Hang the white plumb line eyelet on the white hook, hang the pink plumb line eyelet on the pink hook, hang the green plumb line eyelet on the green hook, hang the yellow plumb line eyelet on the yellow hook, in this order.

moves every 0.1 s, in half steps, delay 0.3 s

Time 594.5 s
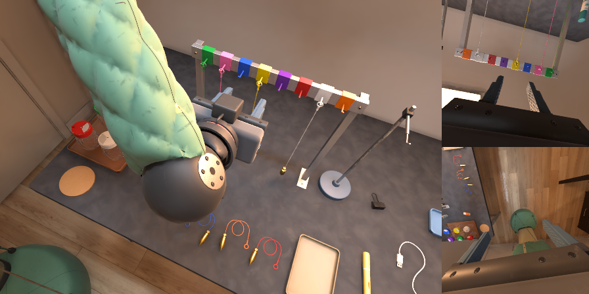C557 R425539223500600500472500404110e375502110 L514579325538531587409500540050e422497362

done
